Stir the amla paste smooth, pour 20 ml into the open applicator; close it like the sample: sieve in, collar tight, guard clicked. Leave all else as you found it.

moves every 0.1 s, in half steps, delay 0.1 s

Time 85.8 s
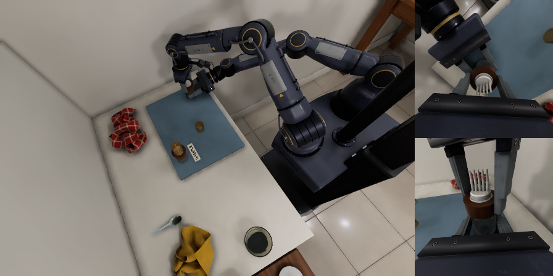C564 R455710413411529465464500593051e582670437 L458700415500600500463500407059e528617389

L504498498500612500500
L504498498500612500500
L504498500500614500500e484496482
L502498500500612500500
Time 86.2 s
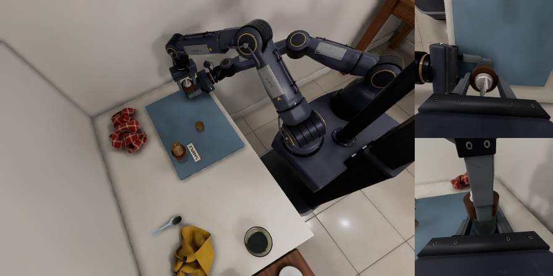C564 R455710413411529465464500593051e582670437 L458700415500600500403500474059e524614383

L502498500500612500500
L502498498500612500500
L504498498500606500500e486498484
L504498498500598500500
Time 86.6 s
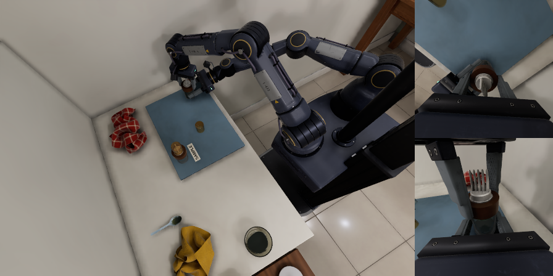C564 R454710413411529465464500593051e582670437 L458700415500600499415500552059e521613378

L504498500500572500500
R502498500 L502498500500534500500
hold
L504498498500502500500
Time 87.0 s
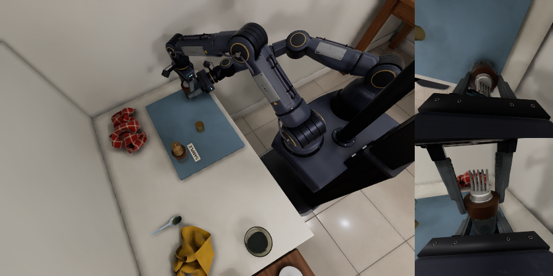C564 R454710414411529465464500593051e582670437 L458700415500600499436500577059e520613376

L504498498
hold
L504498500500500500510
L504498500500500500509
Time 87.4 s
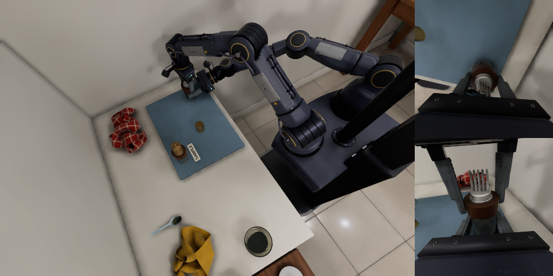C564 R454710413411529465464500593051e582670437 L458700415500600499437500577059e520612376

hold
hold
hold
hold
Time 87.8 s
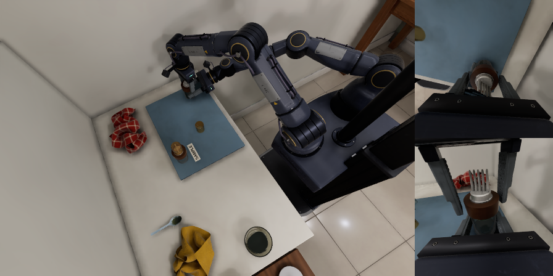C564 R454710413411529465464500593051e582670437 L458700415500600499437500577068e520612376

L502498498500480500500
L502498498500444500500
L502498500500412500500
L502496500500396500500e512510528
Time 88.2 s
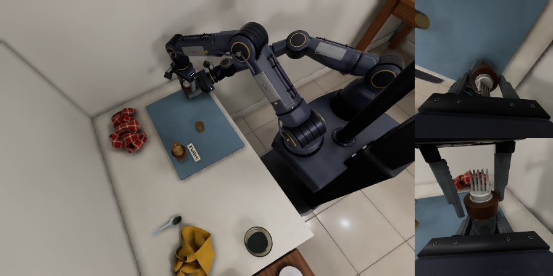C564 R454710413411529465464500593051e582670437 L458700415500600499419501558068e521613377

L502496500500390500500
L504498500500388500500
L504498500500388500500
L504498500500388500500e514514528
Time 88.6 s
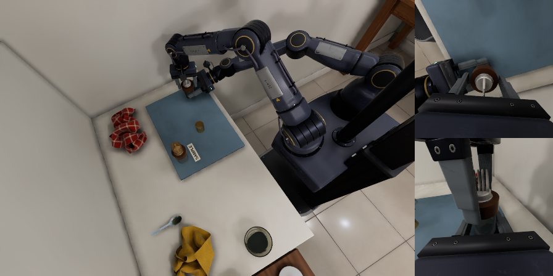C564 R454710413411529465464500593051e582670437 L458700415501600500404501472068e524614383

L502498500500388502500
L502498500500390502500
L502498498500388500500
L502498500500386500500e510518526
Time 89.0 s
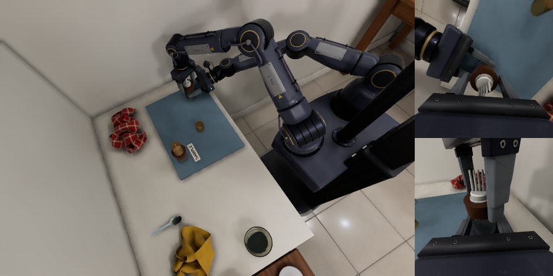C564 R454710413411529465464500593051e582670436 L458700415500600500455500411068e527617388

L502498500500388500500
L502498500500386500500
L504498498500388500500e512520524
L504498500500388500500
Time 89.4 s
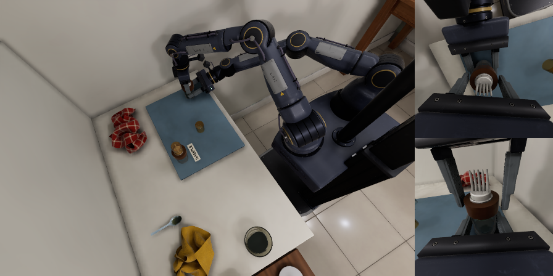C564 R454710413411529465464500593051e582670436 L458700415501600500524500403068e529619391

L502498500500386500500
L502498500500388500500e510522522
L504498500500386500500
L502498498500390502500
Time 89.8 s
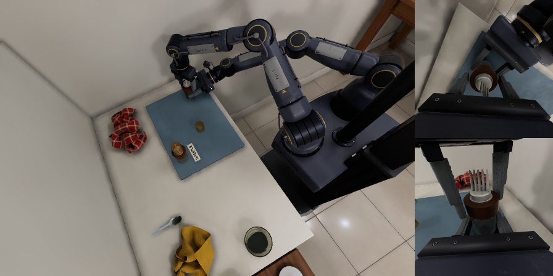C564 R454710413411529465464500593051e582670436 L458700415500600500592500461068e532624397

L502498498500392502500
L502498498500400500500e506526520
L502498500500426500500
L502498500500464500500
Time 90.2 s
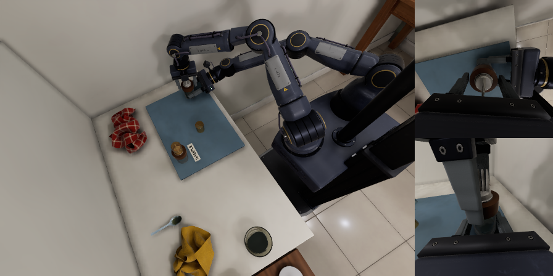C564 R454710413411529465464500593051e582670436 L458700415500600500595500530068e534628401

hold
hold
L504498498500500500482
hold
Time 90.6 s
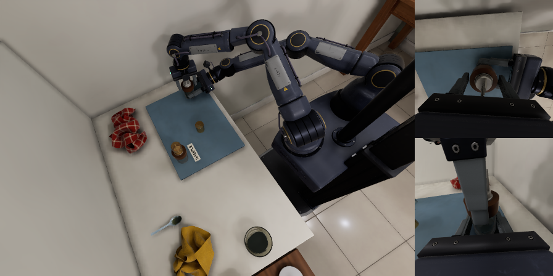C564 R454710413411529465464500593051e582670436 L458700415500600500594500534068e534628401

L502498500
hold
hold
hold
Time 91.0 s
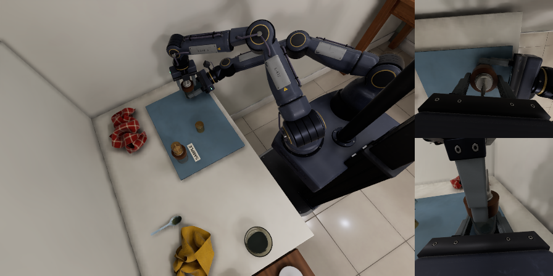C564 R454710414411529465464500593051e582670437 L458700415500600500594500534059e534628401

L504498500500522500500
L504498500500556500500
L504498500500586500500
L504498500500602500500
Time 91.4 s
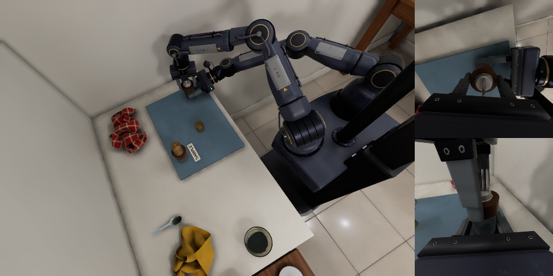C564 R454710414411529465464500593051e582670437 L458700415500600500600500508059e534627400

L504498500500612500500e490486484
L504498500500614500500
L504498500500612500500
L504498500500610498500e486486480
